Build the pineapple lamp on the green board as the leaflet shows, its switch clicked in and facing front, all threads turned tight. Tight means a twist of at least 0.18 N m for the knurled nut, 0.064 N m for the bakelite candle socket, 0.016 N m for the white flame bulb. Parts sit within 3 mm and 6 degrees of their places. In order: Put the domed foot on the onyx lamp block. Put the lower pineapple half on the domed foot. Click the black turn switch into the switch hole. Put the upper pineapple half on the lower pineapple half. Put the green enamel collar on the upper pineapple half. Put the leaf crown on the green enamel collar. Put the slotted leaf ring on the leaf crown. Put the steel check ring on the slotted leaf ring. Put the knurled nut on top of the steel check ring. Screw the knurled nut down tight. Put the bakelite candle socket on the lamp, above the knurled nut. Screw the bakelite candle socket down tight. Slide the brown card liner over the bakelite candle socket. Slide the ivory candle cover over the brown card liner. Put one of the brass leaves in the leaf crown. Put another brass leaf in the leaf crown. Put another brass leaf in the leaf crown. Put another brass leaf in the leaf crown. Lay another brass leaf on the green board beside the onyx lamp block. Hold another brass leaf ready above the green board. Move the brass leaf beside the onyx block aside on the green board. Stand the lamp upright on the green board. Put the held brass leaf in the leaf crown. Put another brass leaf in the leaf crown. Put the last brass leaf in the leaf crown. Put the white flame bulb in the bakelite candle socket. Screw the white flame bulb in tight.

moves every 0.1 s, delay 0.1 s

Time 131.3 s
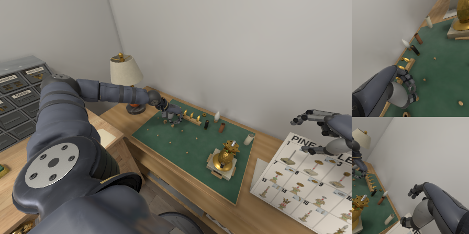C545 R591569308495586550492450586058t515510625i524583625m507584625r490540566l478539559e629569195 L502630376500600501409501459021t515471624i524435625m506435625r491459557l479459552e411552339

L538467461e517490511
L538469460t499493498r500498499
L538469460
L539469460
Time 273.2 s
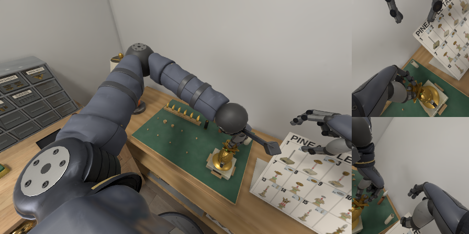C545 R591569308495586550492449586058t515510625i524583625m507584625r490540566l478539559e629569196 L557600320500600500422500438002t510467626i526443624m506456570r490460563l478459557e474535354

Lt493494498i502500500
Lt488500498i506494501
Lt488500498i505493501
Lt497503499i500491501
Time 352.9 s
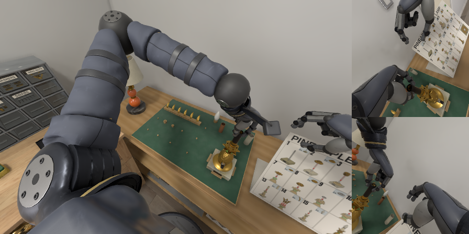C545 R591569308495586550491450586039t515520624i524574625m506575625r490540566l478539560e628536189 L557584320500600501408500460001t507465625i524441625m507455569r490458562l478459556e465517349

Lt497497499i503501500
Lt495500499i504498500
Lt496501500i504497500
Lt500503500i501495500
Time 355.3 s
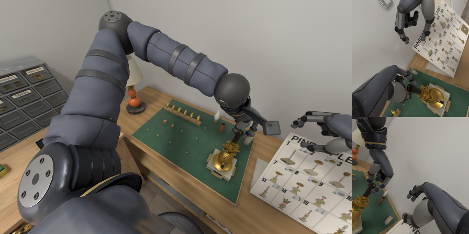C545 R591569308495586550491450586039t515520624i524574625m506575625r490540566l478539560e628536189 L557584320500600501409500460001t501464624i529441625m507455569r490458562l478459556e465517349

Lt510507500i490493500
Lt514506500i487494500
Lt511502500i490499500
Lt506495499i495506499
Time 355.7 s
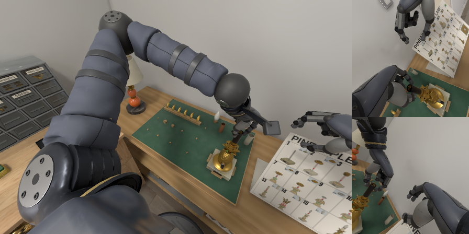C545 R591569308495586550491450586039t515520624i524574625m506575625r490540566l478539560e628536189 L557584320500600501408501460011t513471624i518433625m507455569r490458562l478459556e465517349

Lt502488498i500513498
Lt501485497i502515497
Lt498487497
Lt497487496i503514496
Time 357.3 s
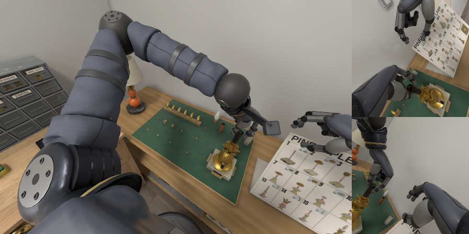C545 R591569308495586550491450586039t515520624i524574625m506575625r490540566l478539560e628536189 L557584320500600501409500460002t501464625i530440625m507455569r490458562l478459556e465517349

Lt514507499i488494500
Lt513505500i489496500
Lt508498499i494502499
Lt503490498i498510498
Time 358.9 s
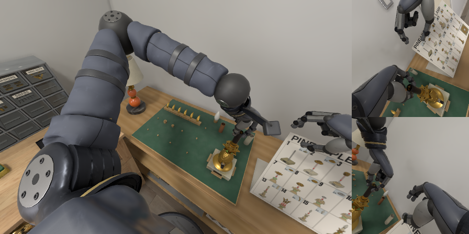C545 R591569308495586550491450586039t515520624i524574625m506575625r490540566l478539560e628536189 L557584320500600501408500460000t505464625i526443625m507455569r490458562l478459556e465517349

Lt495501500i504497500
Lt499502500i502496500
Lt505506500i495493500
Lt512507500i489493500
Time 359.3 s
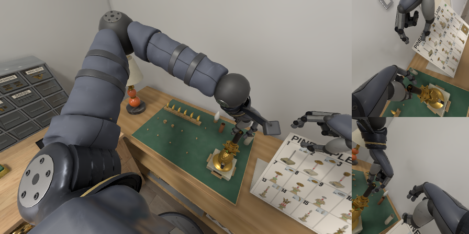C545 R591569308495586550491450586039t515520624i524574625m506575625r490540566l478539560e628536189 L557584320500600501408500460003t501465625i529439626m507455569r490458562l478459556e465517349

Lt514506500i487495500
Lt510501499i491500499
Lt505493498i497507499
Lt502486497i501514497
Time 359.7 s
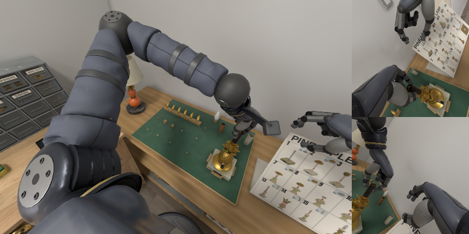C545 R591569308495586550491450586039t515520624i524574625m506575625r490540566l478539560e628536189 L557584320500600501408501460010t516470624i516434625m507455569r490458562l478459556e465517349

Lt501485497i502515497
Lt498487496
Lt497487496
Lt496486496i503514495
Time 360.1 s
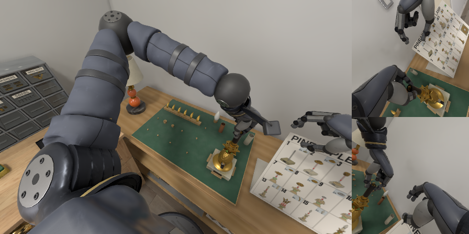C545 R591569308495586550491450586039t515520624i524574625m506575625r490540566l478539560e628536189 L557584320500600501408501460005t516467624i516437626m507455569r490458562l478459556e465517349

Li504514495
Lt497484496i504515495
Li503514496
Lt500483497i502514496
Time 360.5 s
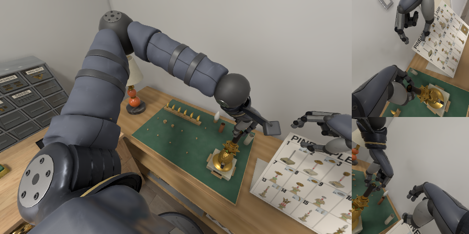C545 R591569308495586550491450586039t515520624i524574625m506575625r490540566l478539560e628536189 L557584320500600501408501460004t510466625i521439625m507455569r490458562l478459556e465517349

Lt502483497i501514496
Li499514496
Lt497498499i503499500
Lt495501500i504496500
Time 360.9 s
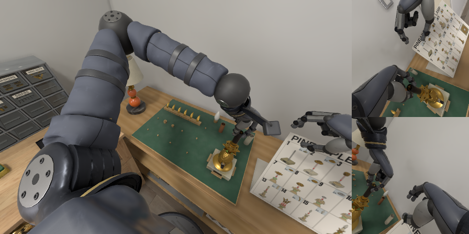C545 R591569308495586550491450586039t515520624i524574625m506575625r490540566l478539560e629536189 L557584320500600501408500460000t504463625i526444625m507455569r490458562l478459556e465517349

Lt497502500i503495500
Lt502505500i498494500
Lt510507500i492493500
Lt514507500i488494500
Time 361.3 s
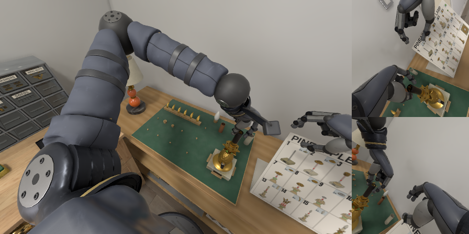C545 R591569308495586550491450586039t515520624i524574625m506575625r490540566l478539560e628536189 L557584320500600501408500460005t503466625i527437625m507455569r490458562l478459556e465517349

Lt512503499i489498500
Lt507496498i494504499
Lt502489498i499512498
Lt501485497i502515497
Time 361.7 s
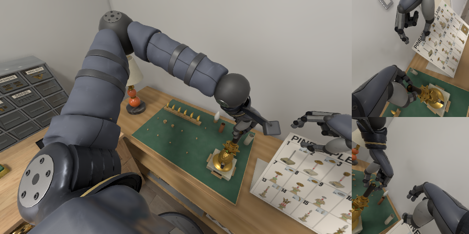C545 R591569308495586550491450586039t515520624i524574625m506575625r490540566l478539560e628536189 L557584320500600501408500460008t517469624i515435625m507455569r490458562l478459556e465517349

Lt497487497i502514497
Lt497487496
Lt497487496i503514495
Lt498486496i504514495
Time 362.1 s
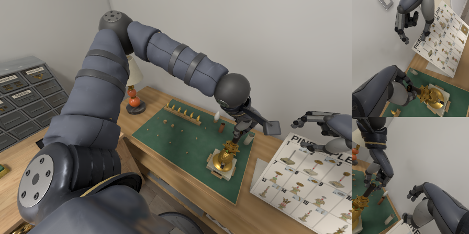C545 R591569308495586550491450586039t515520624i524574625m506575625r490540566l478539560e628536189 L557584320500600501408501460005t515467624i516437626m507455569r490458562l478459556e465517349

Lt497485496i504514495
Lt497484497i503514496
Lt498483497i502515496
Lt499483497
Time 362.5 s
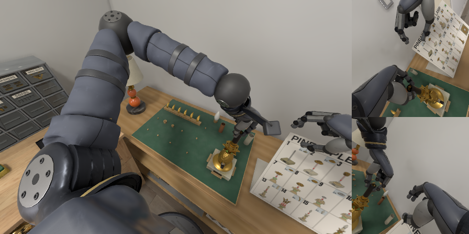C545 R591569308495586550491450586039t515520624i524574625m506575625r490540566l478539560e628536189 L557584320500600501409501460004t512466625i522439626m507455569r490458562l478459556e465517349

Lt499483496i500515495
L500502502t501488498i500509497
Lt497495499i502503499
Lt493504500i506491503
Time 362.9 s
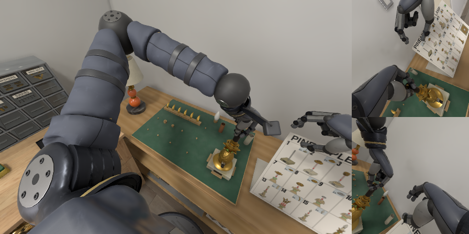C545 R591569308495586550491450586039t515520624i524574625m506575625r490540566l478539560e629536189 L557584320500600501409501460000t509459625i524450623m507455569r490458562l478459556e465517349

Lt492506499i506490502
Lt497507499i502490501
Lt505507499i494491500
Lt512507500i489493500
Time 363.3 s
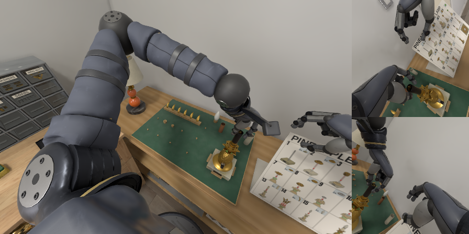C545 R591569308495586550491450586039t515520624i524574625m506575625r490540566l478539560e628536189 L557585320500600501409500460004t503466624i529439625m507455569r490458562l478459556e465517349

Lt512505500i489496500
Lt499499500i500501500m500500501
Lt502501500i497500500m500501504r500502503l500500501
Lt502502500m500501505r500502504l500500502
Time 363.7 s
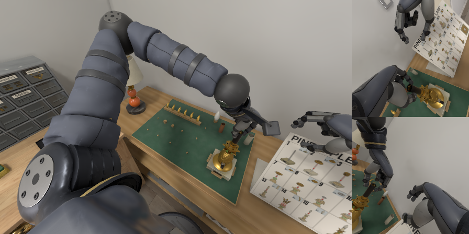C545 R591569308495586550491450586039t515520624i524574625m506575625r490540566l478539560e628536189 L557585320500600501408501460011t511471624i520434625m507455570r490458562l478459556e465517349

Rt500503500i500496500m500496500 L500499500t504507500i496495500
Rt500504500 L500494500i498495500r500500502
Rt500500501i499500500m501500500 L500487500l500501501
Rt501509499i499496499m500497499r500500499l501500499 L499481501e493488495
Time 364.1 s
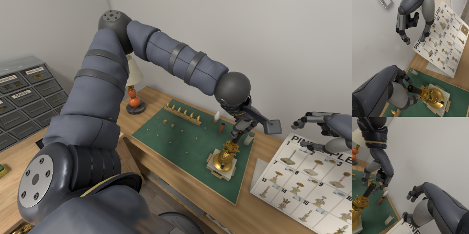C545 R591569308495586550491450586033t515523624i524571625m506571625r490540566l478539560e628536189 L557583320500600501408501460019t515477624i516429625m507456574r490460566l478459558e465517349

R499500500t500501500i500499500m500498500r500500501l501500500 L496479504500500499500
R493500502499500500500t501508498i500495499m500495499r500500499l500500499 L488486513502502495500l501501501
R483501507497501499500t500497501i501501501m500500501r500500501l500500501 L479497523504503490500
R467502515489502499500 L470510534505505484500
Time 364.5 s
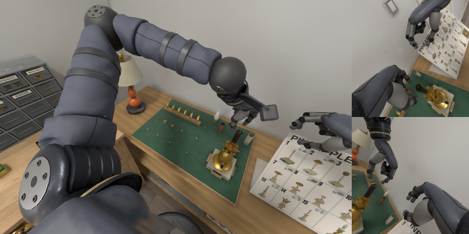C545 R589569308495587549492451586025t516528623i523568625m506568624r490540565l479539559e628536191 L553576325505600504408506461020t515477624i515429625m507456574r490460566l478460559e458515348

R453503521481503499500 L464519540507506479500
R445505524476504498500t500499500e481454578 L463523539507507477500
R443509523474504498500e468454582 L466523534506506479500
R452514518478503498500l500500499 L473519527505505484500
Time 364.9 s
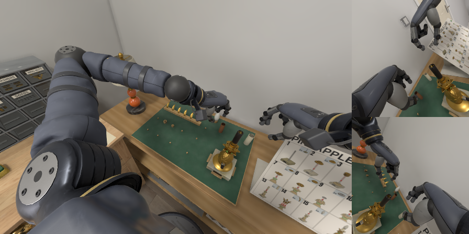C546 R569572316499597522495478597031t515524625i524570626m506570625r490540566l479539560e625524214 L541584340536593511412537472020t515477624i515429625m507456574r490460566l479461559e428536347

R466520512486502499500 L480514521503503490500
R484527506493501500500 L489509514502501495500
R496531502 L495505509
R500525500 L498502504
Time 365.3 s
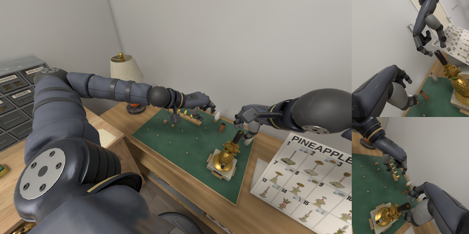C546 R557582320500600503498497600031t515524624i524570626m506570625r490540566l479539559e615517238 L533589349548587513416550477020t515477624i515429625m507456574r490460566l479461559e411547339

R500516499
R500507499
L500500500
hold
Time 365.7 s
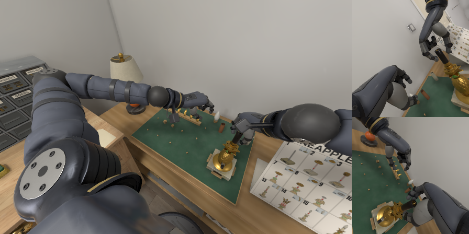C545 R557588320500600504498496600031t515524624i524570626m506570625r490540566l479539559e616521240 L533589350548587514416550477020t515477624i515429625m507456574r490460566l479461559e410548338

hold
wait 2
R501499501t500505500i500493500m500495500e498496500
R502499501
Rt500505500i500493500m500495500
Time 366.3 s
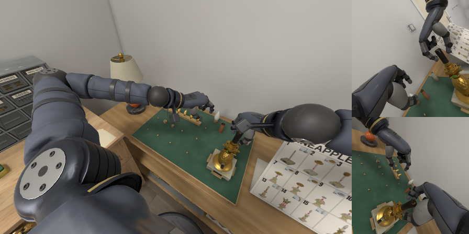C545 R557587320500600504498496600028t515525624i524568626m506569626r490540566l479539559e616521240 L533589350548587514416550477020t515477624i515429625m507456574r490460566l479461559e410548339

Rt500504500i500493500m500495500
Rt500504500i499497500m500495500
R500500500500502500500t500504500i499499499m500494500
R500500500500508500500t499500500i499497499m500499500
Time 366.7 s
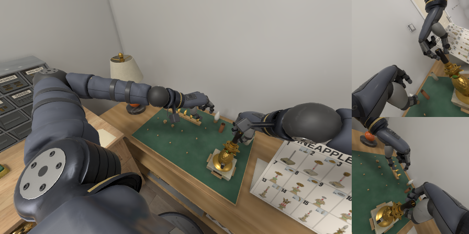C545 R557587320500600504498496600016t515531625i524562627m506562626r490540566l479539559e615520240 L533589350548587514416550477020t515477624i515429625m507456574r490460566l479461559e410548338

R500500499500515500500t500509498i499491498m500496498r500500499
R500500499500518500500t502516495i498487497m500493496r500500497l501500497
R500500499500519500500t502517494i498488496m500491496
R500500499500519500500t503517494i498487496m499491496r500500497
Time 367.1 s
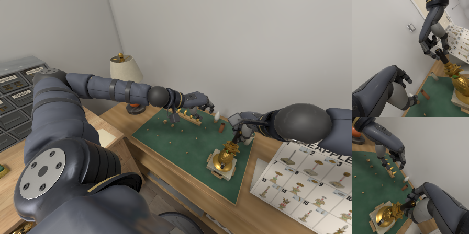C546 R557587320500600504516496599013t514532624i524560626m506561625r490540565l479539559e613519243 L533589350548587514416550477020t515477624i515429625m507456574r490460566l479461559e410548338

R500500499500519499500r500500497l501501497e485491514
R500500499500519499500t506519494i497487496m499489496
R500500499500519500500t507521492i496487495m500488495r500500497l500500498
R500500499500519500500t508523491i496486494m500488494r499500497l500500498
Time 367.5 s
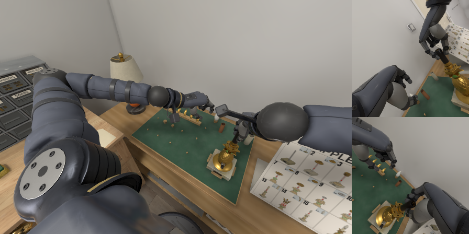C546 R557587320502600504543496590011t511533624i526558626m506560625r491540561l480540555e607516249 L533589350548587514416550477020t515477624i515429625m507456574r490460566l479461559e410548338

R500500499499518500500t509524491l500500498
R500499499499511500500r500501497l500501498
R500499498500504500500t510523491r500501498
hold
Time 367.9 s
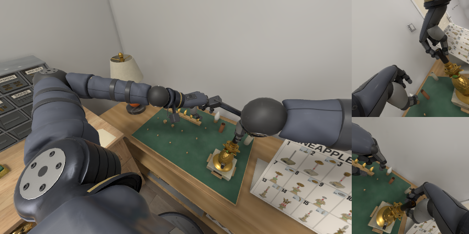C546 R557587320502600503563496577010t511534624i526558626m506560625r490540558l479540552e603515253 L533589350548587513416550477020t515477624i515429625m507456574r490460566l479461559e410548338

Rt511523491i495486495m499487494r500501499l500501499
R500499499500501500500
R500499499500507500500e493496505
R501500498500512500500t512523491i496484494r499501499l500501500
